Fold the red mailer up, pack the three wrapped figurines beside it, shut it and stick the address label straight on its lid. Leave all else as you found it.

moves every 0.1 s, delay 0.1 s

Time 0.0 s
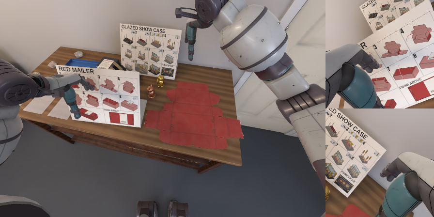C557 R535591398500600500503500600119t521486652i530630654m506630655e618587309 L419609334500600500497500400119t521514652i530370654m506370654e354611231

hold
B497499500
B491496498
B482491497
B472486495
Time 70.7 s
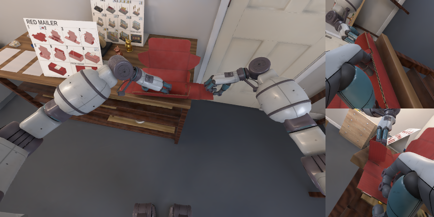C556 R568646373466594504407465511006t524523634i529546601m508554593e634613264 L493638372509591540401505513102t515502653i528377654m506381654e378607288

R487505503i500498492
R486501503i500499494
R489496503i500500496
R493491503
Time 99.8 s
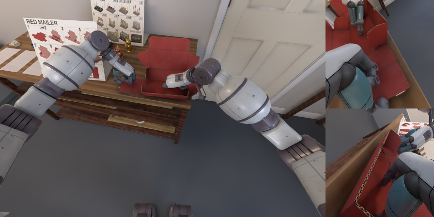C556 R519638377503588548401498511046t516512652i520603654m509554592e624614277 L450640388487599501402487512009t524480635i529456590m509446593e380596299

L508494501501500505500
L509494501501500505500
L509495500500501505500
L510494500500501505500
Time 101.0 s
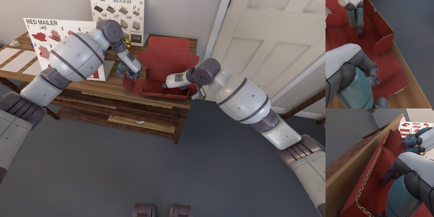C556 R519638377503588548401498511046t516512652i520603654m509554592e623614277 L456631387466594503407466512008t524479634i529456590m509446593e385591307

hold
L501503502
hold
hold
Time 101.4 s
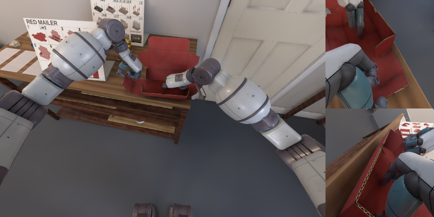C556 R519638377503588548401498511046t516512652i520603654m509554592e623614277 L456630387465593504407464512007t524478634i529456590m509446593e385591307

L497502502
L492502503500500499500
L485506503499500493500
L480510503498500487500
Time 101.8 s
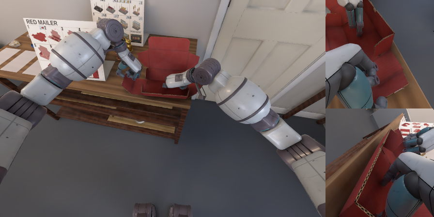C556 R519638377503588548401498511046t516513652i520603654m509554592e623614277 L454630387466594504407466512006t524477634i529456590m509446593e382591305

L477516502497499482500
L479522502497499480500
L487524501498500485500
L494522501499500492500
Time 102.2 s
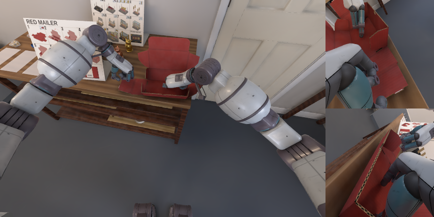C556 R519638377503588548401498511046t516513652i520603654m509554592e624614277 L446638387492600500401492512006t524477633i529456590m509446593e377597296

L501516502
L505510501
L509505500
L512503500
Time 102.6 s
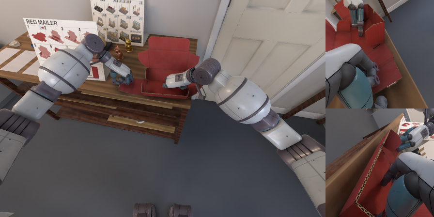C556 R519638377503588548401498511046t516513652i520603654m509554592e623614277 L447643387496600499401496512006t524477633i529456590m509446593e378599295

L513499501
L512496501
L508491501
L506487501
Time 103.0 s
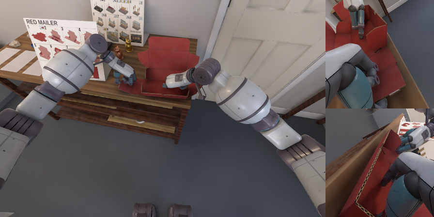C556 R519638377503588548401498511046t516513652i520603654m509554592e623614277 L452641387496600500401496512006t524477633i529456590m509446593e380599297

L507482501
L509479501
L512475501
L516473500e502490510
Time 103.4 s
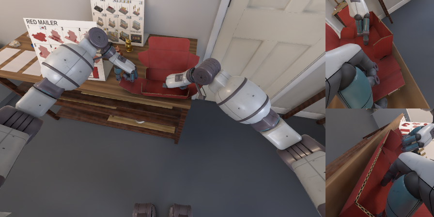C556 R519638377503588548401498511046t516513652i520603654m509554592e623614277 L455632386496600500401496512006t524477633i529456590m509446593e381597299

L519474500
L521475500
L525479499
L528481499
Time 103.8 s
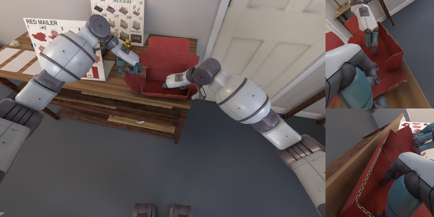C556 R519638377503588548401498511046t516513652i520603654m509554592e623614277 L464620385496600500401496512006t524477634i529456590m509446593e383594304

L530485499
L531487499
L532492498500500498500
L532495498499500496500
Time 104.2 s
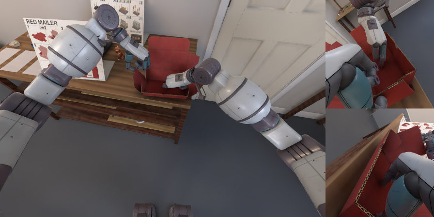C556 R519638377503588548401498511046t516513652i520603654m509554592e623614277 L477613384496600500401496512006t524477634i529456590m509446593e390594309

L533499498499500493500
L532502499499500489500
L530507498498500484500
L527510499497500482500
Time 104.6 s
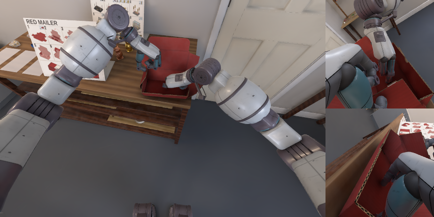C556 R519638377503588548401498511046t516513652i520603654m509554592e623614277 L492612382509600498401509512006t524477633i529456590m509446593e397600309

L521512499498500484500
L514510500499499488500
L507507501499499493500
hold
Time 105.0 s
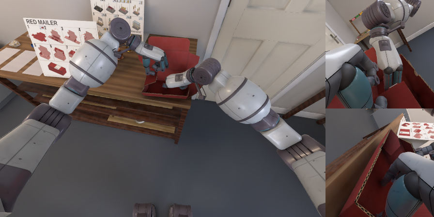C556 R519638377503588548401498511046t516513652i520603654m509554592e623614277 L501615381529596496405529511006t524477633i529456590m509446593e400608305

hold
L493499503500500502500e494493501
L485495504500501504500e489488503
L472490506501501506500
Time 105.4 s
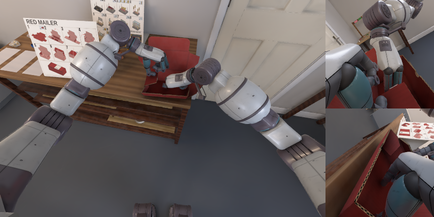C556 R519638377503588548401498511046t516513652i520603654m509554592e623614277 L498615381528596496405528511005t524476633i529456590m509446593e397605305

L463488506501500509500
L456484508501500512500
L454484508501500513500
L456483508501500513500
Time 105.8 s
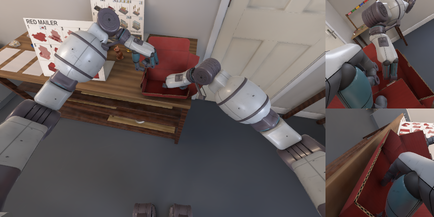C556 R519638377503588548401498511046t516513652i520603654m509554592e623614277 L481608383514599498402514512005t524476633i529456590m509446593e389596307

L460484507501500513500
L470487506500500510500
L481492505500500507500
L491497504
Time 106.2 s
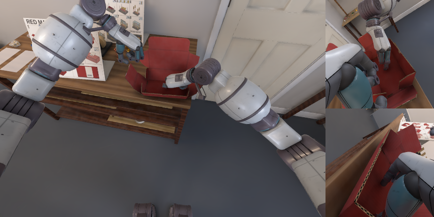C556 R519638377503588548401498511046t516513652i520603654m509554592e623614277 L465602385499600500401499512005t524476633i529456590m509446593e383588308

hold
L500502502
hold
Lt504504507i501498497m499505500
Lt504502507m499499506
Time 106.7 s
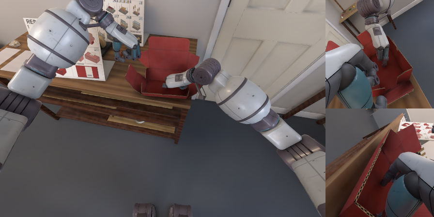C556 R519638377503588548401498511046t516513652i520603654m509554592e623614277 L464601385497600500401497512006t525477635i529455589m508447593e383587308

Lt503508506i500498497m499498508
Lt503511505i500499498m500497508
Lt503511505m500497508
Lt503511504m500496508
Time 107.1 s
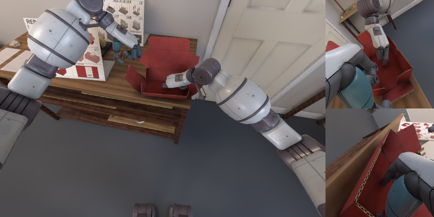C556 R519638377503588548401498511046t516513652i520603654m509554592e623614277 L464601385496600500401497512019t529488643i529453586m508445603e383587308

Lt503512503m499496508
Lt503512503m499495508
Lt503512502m500495507
Lt500512501m500494507
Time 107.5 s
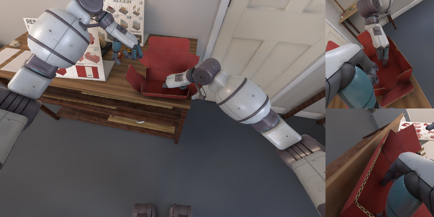C556 R519638377503588548401498511046t516513652i520603654m509554592e623614277 L464601385497600500401497512036t533503647i530453586m507439613e383587308

Lt498512500m500494507
Lt497512500m500494507
Lt497512499m500493507
Lt497512498m500493507
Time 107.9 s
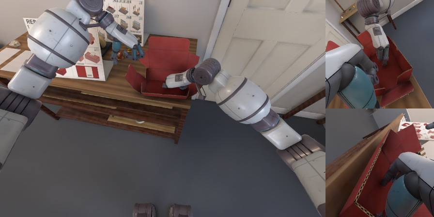C556 R519638377503588548401498511046t516513652i520603654m509554592e623614277 L464601385497600500401497512055t531517648i530453586m507431622e383587308

L498501503497497500500t497511497m500492506
L495501504494492499500t497508498m500492506
L491501505491486497500t498506498m500491506
L487501505488482496500t498505499m500491505
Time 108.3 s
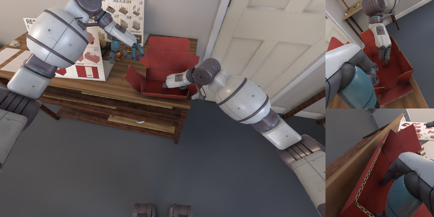C556 R519638377503588548401498511046t516513652i520603654m509554592e623614277 L462601386499600492400499500072t527529645i530453586m507421630e382587307

L485500505486479495500t497505498m500491505
L484501505485477495500t498505498m500490505e486501488
L483501505485476495500t498506497m500490504
L483501505485476494500t499505497m500490504
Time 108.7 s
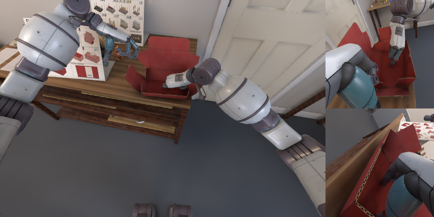C556 R519638377503588548401498511046t516513652i520603654m509554592e623614277 L455599386512595472406503467081t525532644i530453586m507409637e377588303

L484502504485476493500m500489503
L487504504486477492500m500489503
L491507502488478490500m500489502
L495510500489478486500m500488502
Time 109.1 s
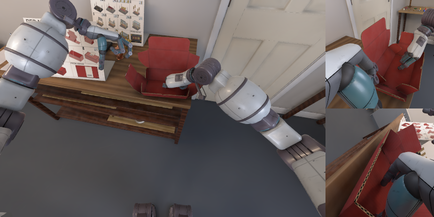C556 R519638377503588548401498511046t516513652i520603654m509554592e623614277 L451600386536585461423503436092t524537641i530453586m507395641e371592294

L498513499491479484500m500488501
L500515498492479482500m500488501
L502516497493479481500m499488500
L503517496493479481500m499488500
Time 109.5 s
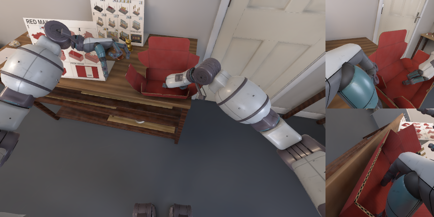C556 R519638377503588548401498511046t516513652i520603654m509554592e623614277 L452604385567567468449510414100t524537641i530453586m507380642e367603278

L503516496493480483500m500489500e494523458
L503515497494482484500m500492500e496520462
L503511498495486488500m500494501e499516471
L503509499496491492500m500495501e502512480
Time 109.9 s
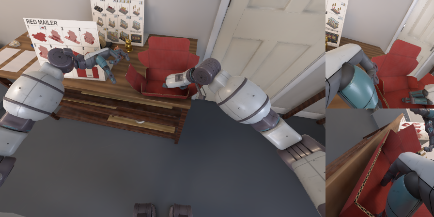C556 R519638377503588548401498511046t516513652i520603654m509554592e624614277 L453609384587547483476510403106t524537641i530453586m506368642e365611263

L502505501499495496500m500496501e502506490
Lm500496501e501503496
Lm500496501
Lm500496501
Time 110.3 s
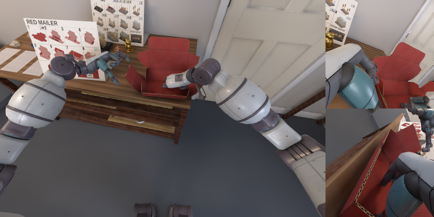C556 R519638377503588548401498511046t516513652i520603654m509554592e623614277 L454610384589544487481510402109t524537641i530453586m506363644e365613260

L500503502m500496501
L501507503499500500500m500496501
L503513504m500496501
L506522506499500500500m500496500
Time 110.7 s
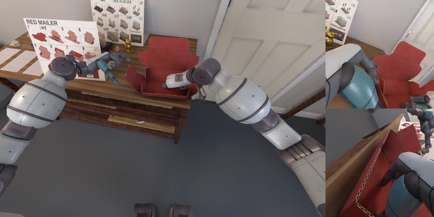C556 R519638377503588548401498511046t516513652i520603654m509554592e623614277 L454612384589544486480509402111t524537641i530453586m506357645e366614260

L507530507498500500500m500495500
L506534506498500500500m500495500
L505535505498500500500m500496500
L506534504498500500500m500496500
